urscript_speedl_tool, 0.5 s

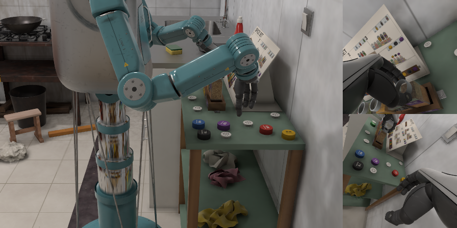R 217 467 1080, 0 100 0, 49 0 87, 54, tips 15 12 124, 21 81 126, 4 81 125. L 197 533 1567, 0 100 0, -95 0 -32, 30, tips 15 -22 124, 21 -66 126, 4 -68 125. Base. Camera 680, 1 41 91, 100 -1 0

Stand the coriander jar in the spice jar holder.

speedl(in_tool([0.000, 0.000, 0.000, 0.00, 0.00, 0.00]), a=5) # right
rq_move(112) # right
set_thumb([0.000, 0.000, 0.000]) # right
set_index([0.000, 0.000, 0.000]) # right
set_middle([0.000, 0.000, 0.000]) # right
speedl(in_tool([0.003, -0.001, 0.022, 0.01, 0.02, -0.02]), a=5) # left
rq_move(214) # left
set_thumb([0.000, 0.000, 0.000]) # left
set_index([0.000, 0.000, 0.000]) # left
set_middle([0.000, 0.000, 0.000]) # left
set_base([0.000, 0.000, 0.000])
